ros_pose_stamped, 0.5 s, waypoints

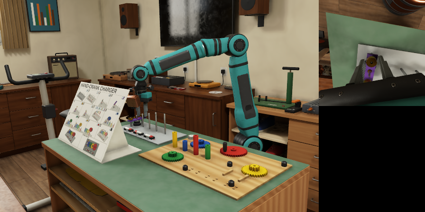R 628 -270 62, -1 0 -100, -43 90 0, 34. Camera 1467 1043 446, -58 -79 -22, -80 60 -4
pose: {position: {x: 0.6280, y: -0.2704, z: 0.0618}, orientation: {x: 0.222, y: -0.975, z: -0.001, w: 0.005}}
gripper: {position: 0.0339}

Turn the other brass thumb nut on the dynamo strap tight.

pose: {position: {x: 0.6281, y: -0.2706, z: 0.0624}, orientation: {x: 0.746, y: -0.666, z: -0.003, w: 0.003}}
